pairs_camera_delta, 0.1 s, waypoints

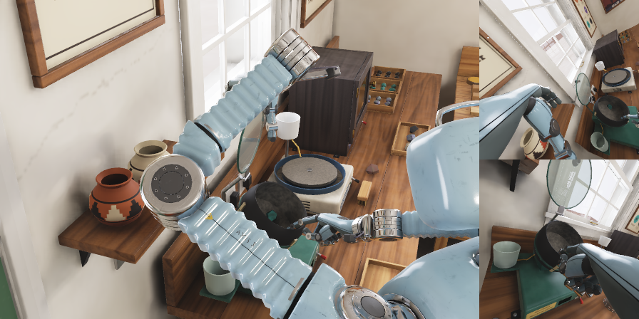R 194 236 1437, -34 87 36, -48 -49 73, 0, tips 34 119 86, 38 174 122, 6 63 69, -9 58 63, -22 58 57. L 35 -78 1093, 1 88 48, 41 44 -80, 108, tips 16 -23 126, 25 -155 127, 6 -155 127, -11 -156 122, -28 -156 103. Camera 1091, -1 -87 -49

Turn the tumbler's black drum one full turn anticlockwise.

R: position x=+39 y=-23 z=+59 rotation rx=+0.2 ry=-0.3 rz=+0.1 thumb thumb_x=+0 thumb_y=+0 thumb_z=-1 index index_x=-4 index_y=-16 index_z=+9 middle middle_x=+0 middle_y=+0 middle_z=+0 ring ring_x=+0 ring_y=+0 ring_z=+0 little little_x=+0 little_y=+0 little_z=+0 | L: position x=+1 y=+0 z=-2 rotation rx=+0.1 ry=-0.1 rz=+0.0
